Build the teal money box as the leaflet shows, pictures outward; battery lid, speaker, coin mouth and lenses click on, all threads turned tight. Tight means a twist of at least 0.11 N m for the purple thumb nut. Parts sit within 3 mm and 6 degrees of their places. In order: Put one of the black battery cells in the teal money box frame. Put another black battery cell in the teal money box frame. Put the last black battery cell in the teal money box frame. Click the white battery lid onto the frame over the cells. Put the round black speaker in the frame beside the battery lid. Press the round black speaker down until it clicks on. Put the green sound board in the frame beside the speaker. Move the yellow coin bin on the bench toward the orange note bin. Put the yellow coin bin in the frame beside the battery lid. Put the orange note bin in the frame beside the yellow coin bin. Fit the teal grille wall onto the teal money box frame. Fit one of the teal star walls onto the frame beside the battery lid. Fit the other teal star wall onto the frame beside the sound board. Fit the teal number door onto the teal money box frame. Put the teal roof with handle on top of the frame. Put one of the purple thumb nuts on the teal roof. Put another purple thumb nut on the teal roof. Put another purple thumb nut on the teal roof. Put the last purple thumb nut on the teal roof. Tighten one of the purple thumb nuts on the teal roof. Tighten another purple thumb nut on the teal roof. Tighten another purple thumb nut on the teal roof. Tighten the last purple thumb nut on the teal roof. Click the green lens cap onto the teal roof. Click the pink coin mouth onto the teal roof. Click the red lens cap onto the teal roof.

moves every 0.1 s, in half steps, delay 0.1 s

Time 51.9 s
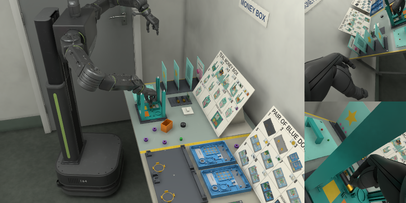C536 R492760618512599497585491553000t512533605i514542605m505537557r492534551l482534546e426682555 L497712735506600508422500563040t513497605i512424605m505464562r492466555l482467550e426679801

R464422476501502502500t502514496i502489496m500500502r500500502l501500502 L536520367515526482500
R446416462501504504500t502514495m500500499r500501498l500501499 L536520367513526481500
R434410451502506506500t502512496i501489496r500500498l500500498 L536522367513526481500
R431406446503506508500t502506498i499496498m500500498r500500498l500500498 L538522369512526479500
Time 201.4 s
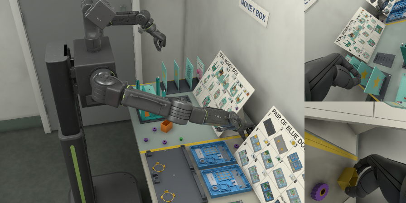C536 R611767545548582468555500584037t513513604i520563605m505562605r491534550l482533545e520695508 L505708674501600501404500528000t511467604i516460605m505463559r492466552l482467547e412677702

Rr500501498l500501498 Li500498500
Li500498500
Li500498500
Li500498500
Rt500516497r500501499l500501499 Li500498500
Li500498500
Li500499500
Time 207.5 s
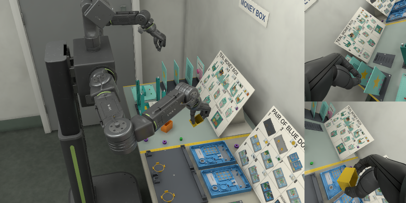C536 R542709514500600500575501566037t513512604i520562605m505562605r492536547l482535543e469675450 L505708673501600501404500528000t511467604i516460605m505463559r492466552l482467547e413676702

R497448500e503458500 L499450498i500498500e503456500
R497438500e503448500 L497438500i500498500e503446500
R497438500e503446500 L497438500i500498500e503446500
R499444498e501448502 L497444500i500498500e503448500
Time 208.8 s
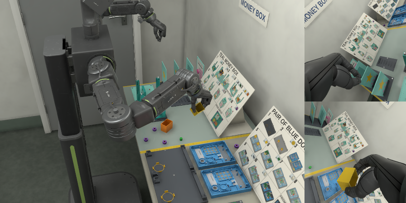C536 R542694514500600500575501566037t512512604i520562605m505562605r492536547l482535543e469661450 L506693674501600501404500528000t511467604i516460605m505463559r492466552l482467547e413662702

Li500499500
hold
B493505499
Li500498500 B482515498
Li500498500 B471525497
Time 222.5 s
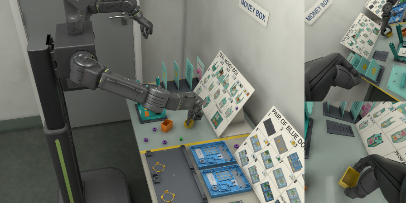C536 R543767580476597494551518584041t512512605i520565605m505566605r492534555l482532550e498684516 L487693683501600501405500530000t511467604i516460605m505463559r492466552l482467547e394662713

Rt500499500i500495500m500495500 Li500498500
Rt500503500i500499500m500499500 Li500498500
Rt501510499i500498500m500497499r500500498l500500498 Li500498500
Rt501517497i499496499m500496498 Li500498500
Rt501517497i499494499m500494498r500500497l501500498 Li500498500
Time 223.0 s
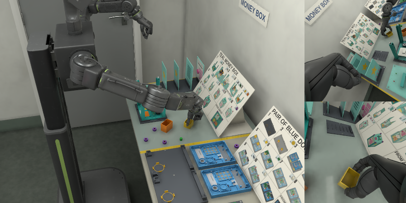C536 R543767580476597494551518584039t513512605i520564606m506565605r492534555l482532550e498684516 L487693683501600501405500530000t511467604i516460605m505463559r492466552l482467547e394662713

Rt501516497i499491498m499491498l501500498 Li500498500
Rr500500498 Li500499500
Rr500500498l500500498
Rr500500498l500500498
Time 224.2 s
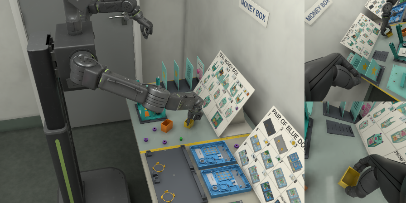C536 R543767580476597494551518584038t513514604i520564605m505564605r492535548l482533544e498684516 L487693683501600501405500530000t511467604i516460605m505463559r492466552l482467547e394662713

Li500498500
Rt500515497r499501499l500501499 Li500498500
Li500498500
Li500498500
Li500498500
Li500498500
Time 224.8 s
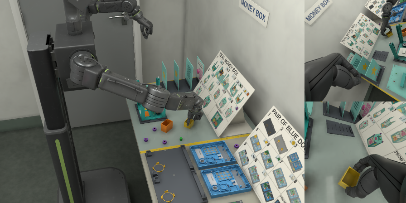C536 R543767580476597494551518584038t512514604i520564605m505564605r491536547l482534543e498684516 L487693683501600501405500530000t511467604i516460605m505463559r492466552l482467547e394662713

Li500498500
Li500498500
Li500498500
Li500498500
Li500498500
Li500498500
Li500498500
Li500499500
hold
R499480498
R499458498e508470490 Li500498500
R499426498e508450480 Li500498500
R498400497e508436473 Li500498500
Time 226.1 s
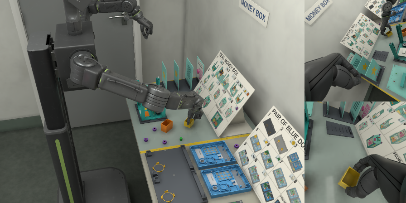C536 R543763580476597494552518584038t512514604i520564605m505564605r491536547l482534543e498680514 L487694683501600501405500530000t511467604i516460605m505463559r492466552l482467547e394662713

R497376500e503428469 Li500498500
R496366498e501426470 Li500498500
R491360501501498502500e499424474 Li500498500
R483362507501494502500 Li500498500
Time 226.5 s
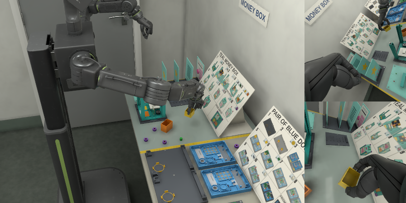C536 R543743581477597494552517584038t512514604i520564605m505564605r491536547l482534543e499668508 L487693683501600501405500530000t511467604i516460605m505463559r492466552l482467547e394662713

R465370520501488502500t502516498r500501500l500501500 Li500498500
R444382535501478502500 Li500498500
R420406549500470500500 Li500498500
R401430562500462500500e503466515 Li500498500
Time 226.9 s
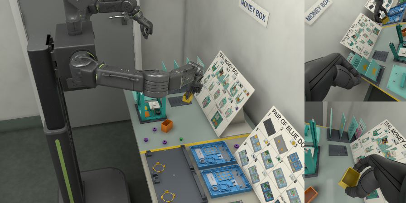C536 R537722584477597493545517588038t512514605i520564605m505564605r491536547l482535543e498658506 L487693683501600501405500530000t511467604i516460605m505463559r492466552l482467547e394661713

R389456568501458502500e508474529 Li500498500
R382474572501454502500 Li500498500
R378486573501454502500 Li500498500
R377490576501454502500 Li500498500
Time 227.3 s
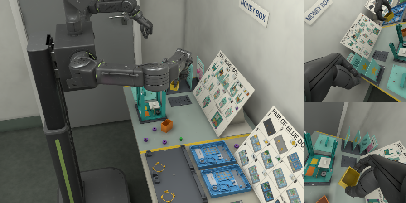C536 R519715596480597488523517596038t512514605i520564605m505564605r491536547l481535543e499654511 L487693683501600501405500530000t511467604i516460605m505463559r492466552l482467547e395662713

R377496576501454502500 Li500498500
R378502573502454503500e516504572 Li500498500
R386520567502456503500e514508576 Li500498500
R398540559502462503500e512522572 Li500498500
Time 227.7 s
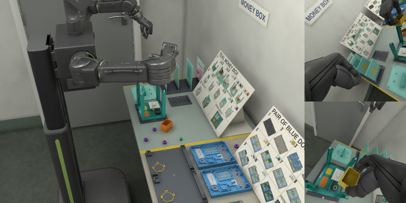C536 R499714608483597483497517599038t512514605i520564605m505564605r491536547l481535543e502654522 L487693683501600501405500530000t511467604i516460605m505463559r492466552l482467547e395662713

R418564547501470502500e509538569 Li500498500
R441580534503478500500e507548551 Li500498500
R462592519503486500500 Li500499500
R478598510
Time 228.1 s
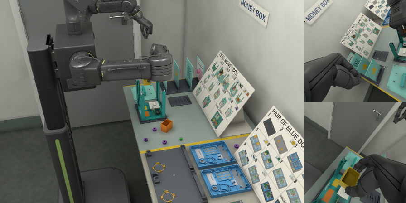C536 R487725617485597481480516597038t512514605i520564605m505564605r491536547l481535543e503661532 L487693683501600501405500530000t511467604i516460605m505463559r492466552l482467547e395662713

R488602504
R494602499 Li500498500
R496604498e494560519 Li500498500
R498604497e492558520 Li500498500
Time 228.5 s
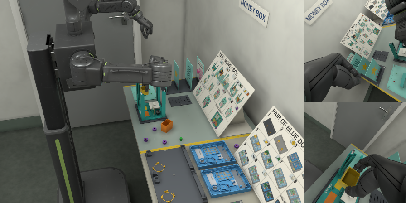C536 R485742618485597481478515596038t512514605i520564605m505564605r491536547l481535543e503672535 L487693683501600501405500530000t511467604i516460605m505463559r492466552l482467547e395662713

R498594497 Li500498500
R498578497 Li500498500
R499550498 Li500498500
Li500498500
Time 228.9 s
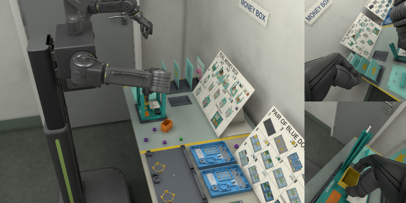C536 R485757618485597481478515596038t512514605i520564605m505564605r491536547l481535543e501680537 L487693683501600501405500530000t511467604i516460605m505463559r492466552l482467547e395662713

R499508498 Li500498500
Li500498500
Li500498500
Rt500516497m500492498 Li500498500
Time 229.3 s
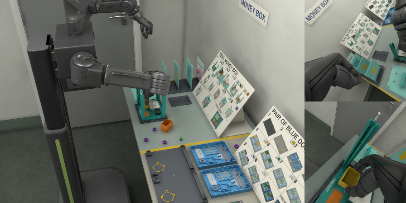C536 R485760618485597481478515596038t512514605i520564605m505564605r491536547l481535543e501680538 L487693683501600501405500530000t511467604i516460605m505463559r492466552l482467547e395662713

Li500498500
Li500498500
Li500498500
Li500498500
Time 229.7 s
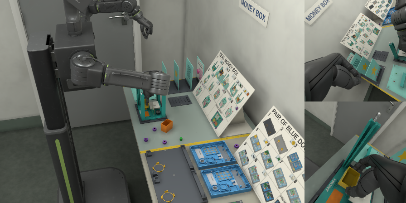C536 R485760618485597481478515596038t512514605i520564605m505564605r491536547l481535543e501680538 L487693683501600501405500530000t511467604i516460605m505463559r492466552l482467547e395662713

Li500498500
Li500498500
Li500498500
Li500498500
Li500498500
Li500498500
Li500498500
Li500498500
Li500499500
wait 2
R496506501499500498500t502516497i499492499 Li500498500
R492510503500502497500 Li500498500
Li500498500
Li500498500
Li500498500
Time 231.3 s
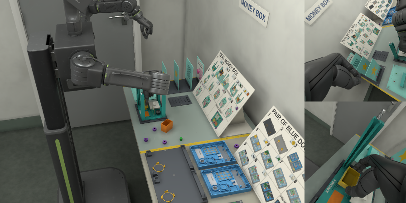C536 R484761618486597481479515597038t512514605i519564605m505564605r491536547l481535543e501681538 L487693683501600501405500530000t511467604i516460605m505463559r492466552l482467547e395662713

Li500498500
Li500498500
Li500498500
Li500498500
Li500498500
Li500498500
Li500498500
Li500498500
Li500498500
Li500498500
Li500498500
Li500498500
Li500498500
Li500498500
Li500498500
Li500498500
R497502500 Li500498500
R497508500499502498500 Li500498500
R497514500 Li500498500
R498516497 Li500499500
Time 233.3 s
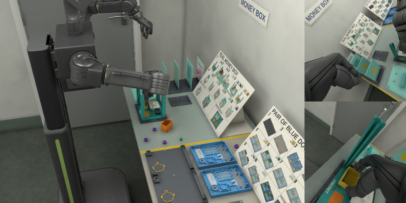C536 R484762618486597481480516597038t512514605i519564605m505564605r491536547l481535543e501681539 L487693683501600501405500530000t511467604i516460605m505463559r492466552l482467547e395662713

R498514497
hold
Li500498500
Li500498500
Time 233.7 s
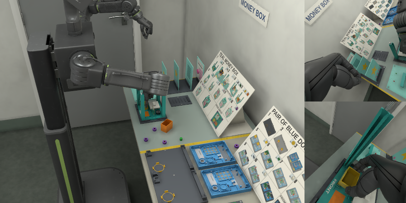C536 R484764618487597481480516597038t512514605i519564605m505564605r491536547l481535543e500682539 L487693683501600501405500530000t511467604i516460605m505463559r492466552l482467547e395662713

Li500498500
Li500498500
Li500498500
Li500498500
Li500498500
Li500498500
Li500498500
Li500498500
Li500498500
Li500498500
Li500498500
Li500498500
Li500498500
Li500498500
Li500498500
Li500498500
Rt500516497i500492499 Li500498500
Li500498500
Li500498500
Li500498500
Li500498500
Li500498500
Li500498500
Li500499500
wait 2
Li500498500
Li500498500
Li500498500
Li500498500
Li500498500
Li500498500
Li500498500
Li500498500
Li500498500
Li500498500
Li500498500
Li500498500
Li500498500
Li500498500
Li500498500
Li500498500
Li500498500
Li500498500
Li500498500
Li500498500
Li500498500
Rt501515497i499493499 Li500498500
Rt501507499i500497499m500496499 Li500498500
Rt500499500i500501500m500501500 Li500498500
Li500498500
Rt500499500i500502500m500502500 Li500498500
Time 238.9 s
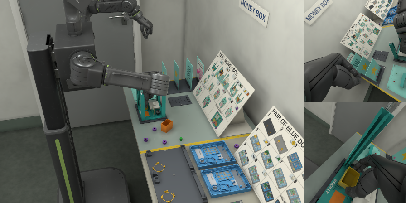C536 R484764618487597481480516597041t512511604i520565605m505566605r491536547l481535543e500683539 L487693683501600501405500530000t511467604i516460605m505463559r492466552l482467547e395662713

Rt500498500i500502500m500502500 Li500498500
Rt500497500i500504500m500504500 Li500499500
Rt500497500
Rr500500502l500500502
Rr500498505l501498504 Li500498500
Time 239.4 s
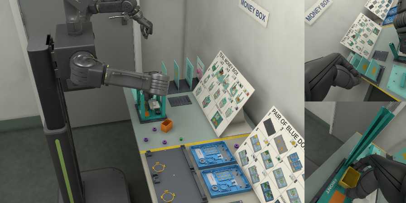C536 R484764618487597481480516597048t512509604i520569605m505569605r491536547l481535543e500683539 L487693683501600501405500530000t511467604i516460605m505463559r492466552l482467547e395662713

Rr500499503l501497504 Li500498500
R499492498t500501500r500498505l501498504 Li500498500
R499482498r500499504l500500502 Li500498500
R499474498l500500502 Li500498500
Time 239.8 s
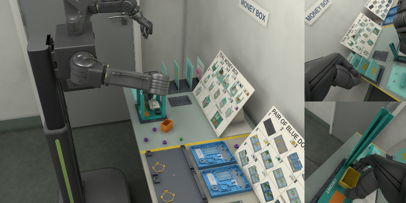C536 R484763618487597481480516597048t512509604i520569605m505570605r492534553l482533548e500682539 L487693683501600501405500530000t511467604i516460605m505463559r492466552l482467547e395662713

R499470498t501500500i500501500 Li500498500
R499460496t500494500i500507500m500506500r500500501l500500501e507470495 Li500498500
R501444492500502500500t500492500i500508500m500508500l500500501 Li500498500
R511422480503508500500 Li500498500
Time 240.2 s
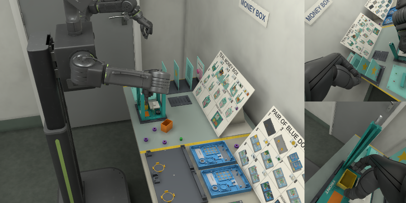C536 R484757618487597481480516597056t512505605i520574605m505574605r492534555l482533549e501677538 L487693683501600501405500530000t511467604i516460605m505463559r492466552l482467547e395662713

R522404462507518500500 Li500498500
R536396440513530501500 Li500498500
R547400424516538501500e494438383 Li500498500
R552404415517542503500 Li500498500
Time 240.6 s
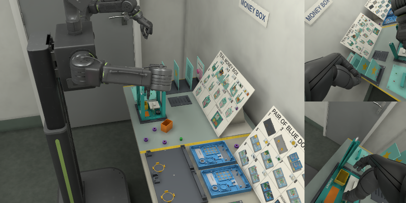C536 R489741611485598489494510599063t512501605i520577605m505577605r492534555l482533550e502667523 L487693683501600500405500530000t511467604i516460605m505463559r492466552l482467547e395662713

R554406413517544500500 Li500498500
R553408412517544500500 Li500498500
R553408412516544499500 Li500498500
R555408411518544497500 Li500498500
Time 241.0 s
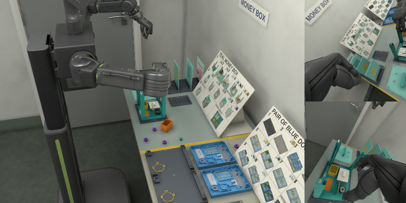C536 R499725597484599503520500598063t512501605i520577605m505577605r492534555l482533550e496660502 L487693683501600500405500530000t511467604i516460605m505463559r492466552l482467547e394661713

R555410411517544496500 Li500498500
R553418412517544496500e430476403 Li500498500
R551432413515544494500 Li500498500
R547470421514540492500 Li500498500
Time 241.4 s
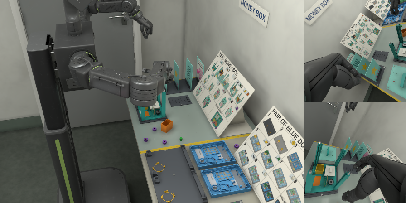C536 R508711582489598517544490589063t512501605i520577605m505577605r492534555l482533550e484656484 L487694683501600500405500530000t511467604i516460605m505463559r492466552l482467547e395662713

R543518429511536492500 Li500498500
R531568447508526494500 Li500498500
R520604466505516497500 Li500498500
R507626483 Li500498500
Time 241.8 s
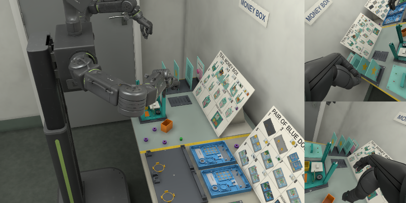C536 R515719573496597524558483580063t512501605i520577605m505577605r492534555l482533550e478661476 L487693683501600501405500530000t511467604i516460605m505463559r492466552l482467547e395662713

R500634493 Li500498500
R498634497 Li500498500
R496632498e513568522 Li500498500
R496616498e509566523 Li500499500
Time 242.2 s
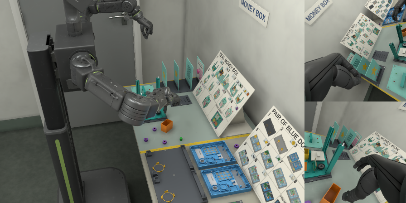C536 R515741572496597524559483579063t512501605i520577605m505577605r492534555l482533550e480672479 L487693683501600501405500530000t511467604i516460605m505463559r492466552l482467547e395662713

R494592499e505556521
R497562500e502540513
R497532500e500522507 Li500498500
Re500510503 Li500498500
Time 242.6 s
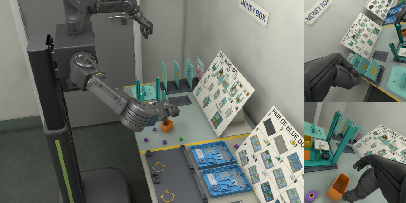C536 R515754572496597524559483579063t512501605i520577605m505577605r492534555l482533550e480680482 L487693683501600501405500530000t511467604i516460605m505463559r492466552l482467547e395662713

Li500498500
Li500498500
Li500498500
Li500498500
Li500498500
Li500498500
Li500498500
R495508503500502500500 Li500498500
R488520511502504499500 Li500498500
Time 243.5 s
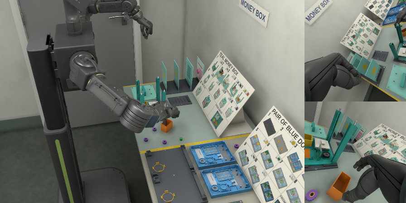C536 R515754572496597524559483579063t512501605i520577605m505577605r492534555l482533550e480681482 L487693683501600501405500530000t511467604i516460605m505463559r492466552l482467547e395662713

R486530515502506499500 Li500498500
R486534512 Li500498500
R491534509 Li500498500
R495532503 Li500498500
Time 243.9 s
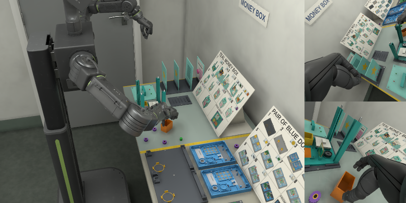C536 R513759575497597524561482578063t512501605i520577605m505577605r492534555l482533550e479687483 L487693683501600501405500530000t511467604i516460605m505463559r492466552l482467547e395662713

R496524501 Li500498500
R497514500 Li500498500
Li500498500
Li500498500
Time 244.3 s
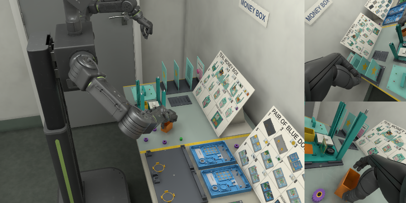C536 R513763575497597524561482577063t512501605i520577605m505577605r492534555l482533550e478690484 L487693683501600501405500530000t511467604i516460605m505463559r492466552l482467547e395662713

Li500498500
Rt500503500i500496500m500497500 Li500498500
Rt500505500i500495500m500495500 Li500498500
Ri500495500m500495500 Li500498500
Rt500505500i500495500m500495500 Li500498500
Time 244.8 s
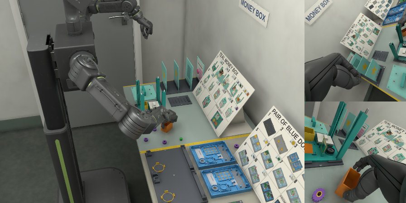C536 R513763575497597524561482577055t512505605i520573605m505573605r492534555l482533550e478690484 L487693683501600501405500530000t511467604i516460605m505463559r492466552l482467547e395662713

Rt500505500i500495500m500495500 Li500498500
Rt500501500i500498500m500495500 Li500498500
Rm500499500 Li500498500
Rt501507500i499497500m500498500 Li500498500
Rt501514499i499494500m500496499r500500498l501500498 Li500498500
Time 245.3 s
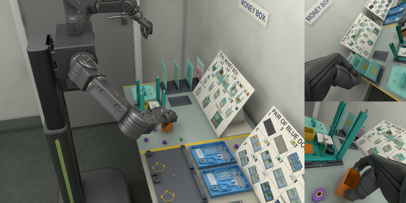C536 R513763575497597524561482577053t512505604i520571605m505570605r492534555l482533550e478690484 L487693683501600501405500530000t511467604i516460605m505463559r492466552l482467547e395662713

Rt501518499i499492500m500494499 Li500498500
Rt501516499m500493499r500500497 Li500498500
Rt501516498i500491499m500492498l501500498 Li500499500
Rr500500498
Rr500500498l500500498
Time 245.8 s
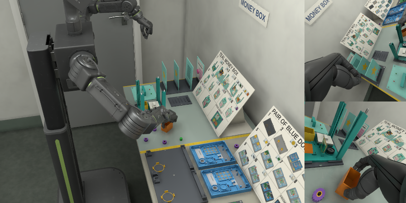C536 R513763575497597524561482577050t513507604i520570605m506570605r492534552l483533547e478690484 L487693683501600501405500530000t511467604i516460605m505463559r492466552l482467547e395662713

Rm499493499r500500498l500500498 Li500498500
Li500498500
Rt500517499r500500498l500501498 Li500498500
Li500498500
Li500498500
Rr500501498l500501499 Li500498500
Li500498500
Li500498500
Li500498500
Li500498500
Rt501517498r500501499 Li500498500
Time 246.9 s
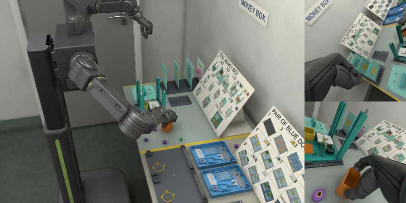C536 R513763575497597524561482577050t512507604i520570605m505570605r492535547l482535543e478690484 L487693683501600501405500530000t511467604i516460605m505463559r492466552l482467547e395662713

Li500498500
Li500498500
Li500498500
Li500498500
Li500498500
Li500498500
Li500498500
Li500498500
Li500498500
Li500498500
Li500498500
R497494500 Li500498500
R497476500 Li500498500
R499450498 Li500498500
R499416498 Li500498500
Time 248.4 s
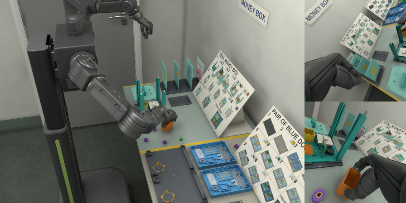C536 R513760575497597524561482577050t512507604i520570605m505570605r492535547l482535543e478688483 L487693683501600501405500530000t511467604i516460605m505463559r492466552l482467547e395662713

R497390500e509430481 Li500498500
R493372505500496500500 Li500498500
R486366512500488500500 Li500498500
R474370526501478502500 Li500498500
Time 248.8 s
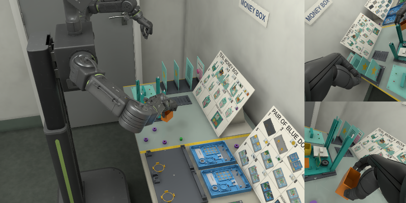C536 R512740576497597524559482578050t512507604i520570605m505570605r492535547l482535543e480676480 L487693683501600501405500530000t511467604i516460605m505463559r492466552l482467547e395662713

R463380538501466502500 Li500498500
R454394549500458500500 Li500498500
R450410554500452500500 Li500499500
R448424558500450500500
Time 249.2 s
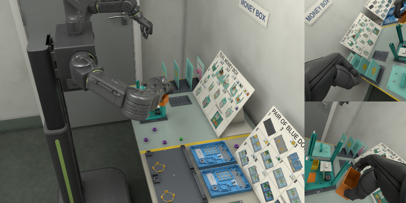C536 R506722583492597523541482589050t512507604i520570605m505570605r492535547l482535543e483663482 L487693683501600501405500530000t511467604i516460605m505463559r492466552l482467547e395662713

R448436558500450500500
R446444559501450502500 Li500498500
R445452558501450502500e537480552 Li500498500
R445464558501450502500 Li500498500
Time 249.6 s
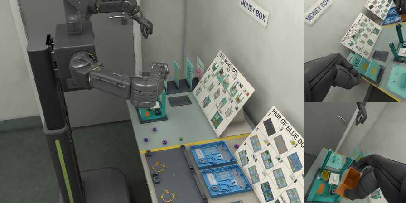C536 R497712593486597519514483597050t512507604i520570605m505570605r492535547l482535543e489658490 L487693683501600501405500530000t511467604i516460605m505463559r492466552l482467547e395662713

R447480557500450500500 Li500498500
R450512554501454502500 Li500498500
R457542547501460502500 Li500498500
R469572532501472502500 Li500498500
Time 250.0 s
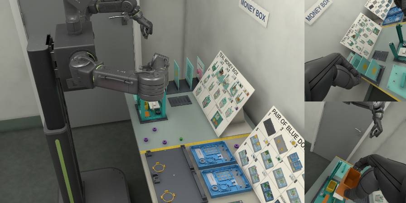C536 R489713602481597515488483598050t512507604i520570605m505570605r492535547l482535543e496661501 L487693683501600501405500530000t511467604i516460605m505463559r492466552l482467547e395662713

R481590518502482499500e514556534 Li500498500
R489602505e506558523 Li500498500
R493604500e502558520 Li500498500
R496606498e500556517 Li500498500
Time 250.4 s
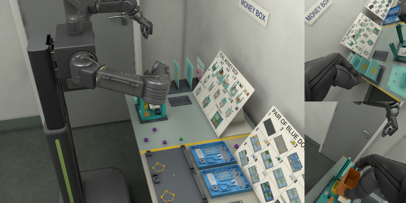C536 R487729605480597513480482596050t512507604i520570605m505570605r492535547l482535543e497670506 L487693683501600501405500530000t511467604i516460605m505463559r492466552l482467547e395662713

R498604497 Li500498500
R500604497 Li500498500
R498602497 Li500498500
R498590497 Li500498500
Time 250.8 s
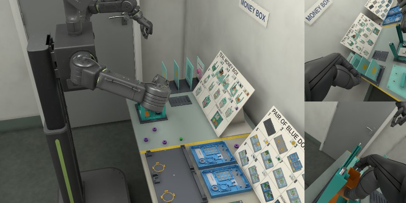C536 R487746605480597514480482596050t512507604i520570605m505570605r492535547l482535543e497681508 L487693683501600501405500530000t511467604i516460605m505463559r492466552l482467547e395662713

R498572497 Li500498500
R498544497 Li500498500
Li500498500
R499506498 Li500498500
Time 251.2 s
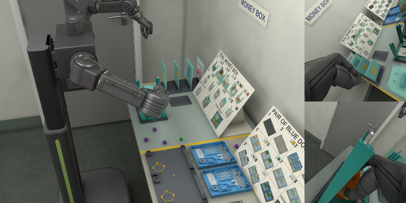C536 R487756604480597514480482596050t512507604i520570605m505570605r492535547l482535543e495687510 L487693683501600501405500530000t511467604i516460605m505463559r492466552l482467547e395662713

Li500498500
Li500498500
Li500498500
Li500498500
Li500498500
Li500498500
Li500498500
Li500498500
Li500498500
Li500498500
Li500498500
Li500498500
Li500498500
Li500498500
Li500498500
Li500498500
Li500498500
Li500499500
Ri498491499m501493499r499501500
hold
Li500498500
R499500498497498502500 Li500498500
